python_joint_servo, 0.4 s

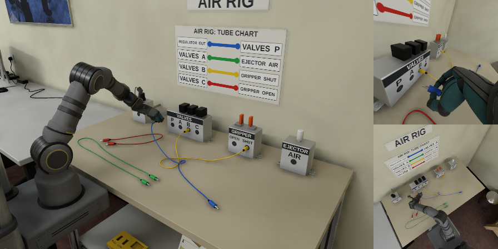R joints 11 32 37 96 106 -69 -21, 575 31 95, 53 0 -85, 0 -100 1, 2, tips 14 27 90, 16 46 91, 6 37 52. Torso joints 509. Base. Camera -292 -836 602, 71 58 -40, 62 -78 -3
arm.servo_j([0.184, 0.551, 0.644, 1.683, 1.849, -1.197, -0.370])
arm.gripper.move(0.002)
arm.move_thumb(0.014, 0.027, 0.090)
arm.move_index(0.016, 0.046, 0.091)
arm.move_middle(0.006, 0.037, 0.052)
torso.move(0.509)
base.move(0.000, 0.000, 0.000)

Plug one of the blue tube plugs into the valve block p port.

arm.servo_j([0.167, 0.576, 0.649, 1.648, 1.863, -1.260, -0.339])
arm.gripper.move(0.000)
arm.move_thumb(0.016, 0.034, 0.085)
arm.move_index(0.018, 0.038, 0.086)
arm.move_middle(0.006, 0.038, 0.052)
